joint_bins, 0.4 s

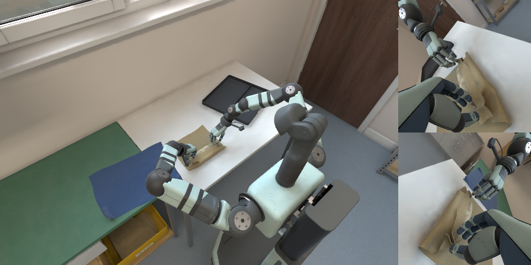R joints 121 33 41 99 16 -27 -92, 502 -99 830, 1 0 -100, 17 98 0, 20, tips 13 24 104, 18 55 106, 3 58 106, -11 57 103. L joints 117 34 49 98 23 -26 -94, 503 89 831, 1 0 -100, -18 98 0, 20, tips 13 -24 104, 18 -56 106, 3 -58 106, -12 -55 103. Torso joints 615. Base. Camera -92 504 1875, 51 -41 -76, -63 -78 -1

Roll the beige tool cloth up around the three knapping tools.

132 131 127 130 129 125 127 103 128 129 128 128 129 127 129 129 128 129 130 127 132 131 127 130 129 126 127 102 128 127 128 128 128 128 128 128 128 129 126 128 128 128 128 128
